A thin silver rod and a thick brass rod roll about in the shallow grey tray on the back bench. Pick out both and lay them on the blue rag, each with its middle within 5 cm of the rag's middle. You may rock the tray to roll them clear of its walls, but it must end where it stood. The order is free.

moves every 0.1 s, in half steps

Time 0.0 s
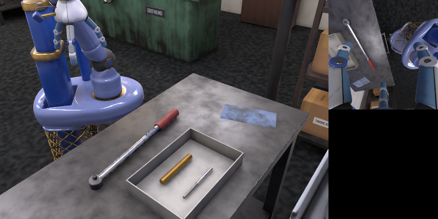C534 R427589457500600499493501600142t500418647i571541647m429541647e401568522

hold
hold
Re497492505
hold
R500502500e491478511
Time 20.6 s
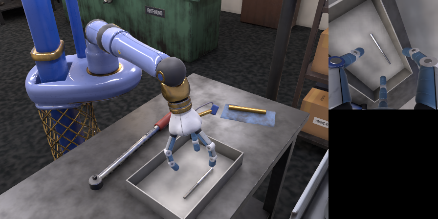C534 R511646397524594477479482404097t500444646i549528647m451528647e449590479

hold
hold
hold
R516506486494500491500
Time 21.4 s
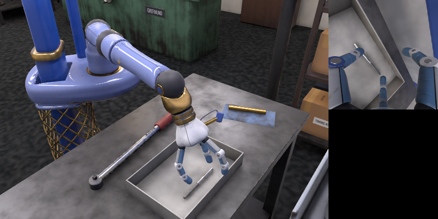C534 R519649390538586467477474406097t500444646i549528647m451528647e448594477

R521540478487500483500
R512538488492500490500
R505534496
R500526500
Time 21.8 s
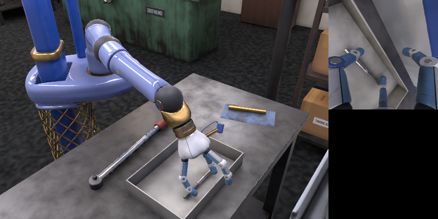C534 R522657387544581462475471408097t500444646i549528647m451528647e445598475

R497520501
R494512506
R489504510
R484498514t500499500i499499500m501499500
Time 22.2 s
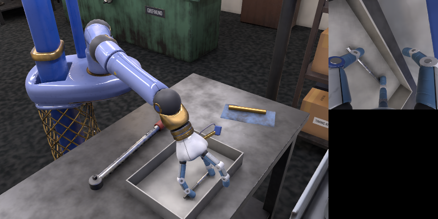C534 R521660388544581462474471408096t500444646i549528647m451528647e442597475

R481498516t500503501i494496500m506497500
R478500517t500507501i489494500m511494500
R477500519t500508500i490494500
R479500520t500504500i496498500m504498500e472468504
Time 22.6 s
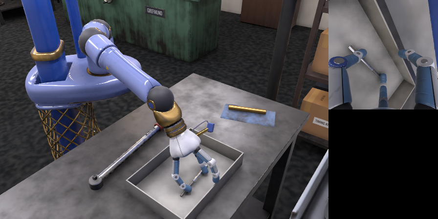C534 R517660392545581461474470408080t500449647i540523647m460523647e435591475

R480500518t500500499i502501500m498501500e478470505
R483500516t500497500i505503500m495503500
R484500514t500496500i505503500m494503500
R490500508i504502500
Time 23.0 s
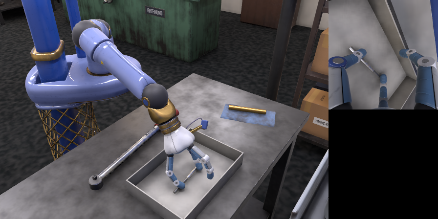C534 R513660395545581462474470408084t500448647i543525647m458525647e431585475

Rt500497500i503502500m496502500
R500500500
Ri502501500m497501500
R500496500t500508500i491495500m508495500
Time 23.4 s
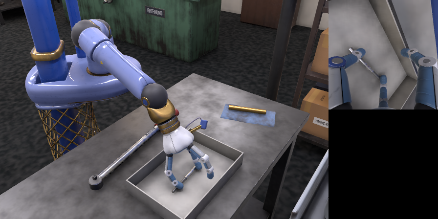C534 R512660395544581462475471408090t500446647i546527647m455527647e430585476

R499480502502500501500t500517498i481489497m519489497
R496466502506500506500t500525496i471483493m529483493
R492464505514500516500t500527493i468481488m532481488
R490470508519500523500t500498498i504502496m496502496
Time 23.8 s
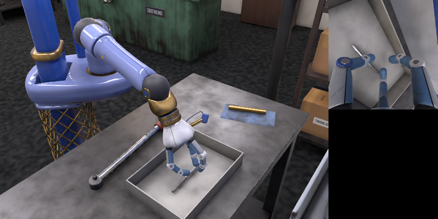C534 R511653396538586467477475406024t500474642i515509639m485509639e432584476

R488476512522500525500t500493496i509505493m491505493
R484482514523500528500t500495492i511507494m489506494
R487488513522500525500t500507494i496498491m503498491
R490494513519500523500t500511499i487492490m513492490
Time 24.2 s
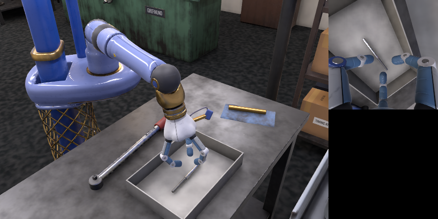C534 R508650399524595480480485403043t500468636i525515633m475514633e445589477

R490500513515500518500t500497501i501500500m499501500
R490502513t500496497i505503502
Rt500497495i507504503m493504503
R493498503i504503501m496502501
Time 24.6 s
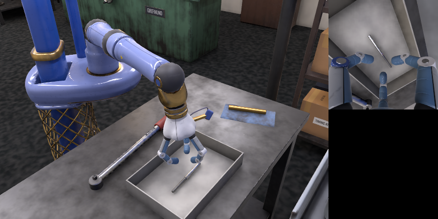C534 R506650401516598486481489402043t500469634i525514632m475514632e453594479

hold
hold
R498502499t500498500
R504522498498496499500
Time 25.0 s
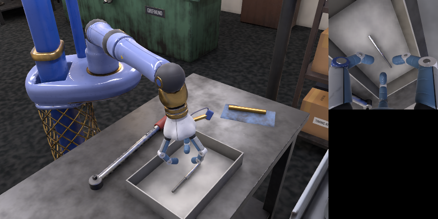C534 R506651401516598486481489402044t500469633i526515632m474515632e453594479

R507544497498494499500t500502499i496497498m505498498
R504554498499494497500t500501500i499499501m502499501
R503554499t500502499i498498499m502499499
R500546500t500507498i492495497m508495497
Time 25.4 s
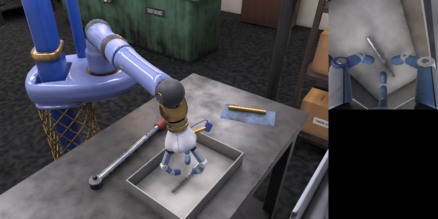C534 R507661401518597486485489402041t500470632i524514632m477514632e451598477

R501534498t500502500i500500501m499500500
R500526500
R500520500
R498510499t500499501
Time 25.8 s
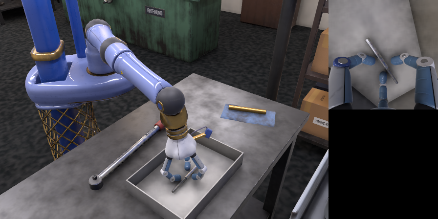C534 R507667401518597486485489402038t500473631i524514633m477513632e450600477

Rm499501501
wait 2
Rt500504501i495497500m503498501
hold
Rt500504501m503498501
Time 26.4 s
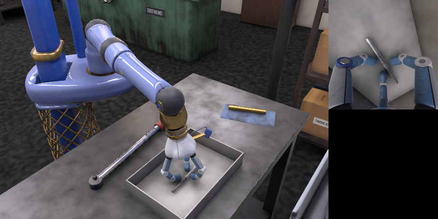C534 R507667401518597486485489402031t500476632i520512633m479512632e450601477

Rt500503501i495497500m503498501
Ri495497500m503498501
Rt500502501i495497500m504498501
Rt500503501i495497500m504498501
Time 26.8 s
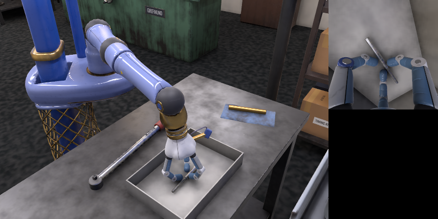C534 R507667401518597486485489402024t500479632i516509633m482510632e450600477

Rt500503501i495497500m504498501
Rt500503500i495497499m504497500
Rt500504500i495497499m504497500
Rt500504500i499500499m504497500
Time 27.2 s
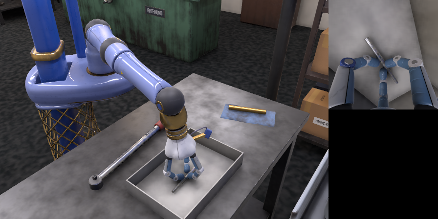C534 R507667401518597486485489402014t500483632i511506633m487508633e450601477

Rt500499500m504498500
Rt500500499i496498497m502499498
Rt500502498i493497496m504498497
R502504501t500504498i492496496m505497496
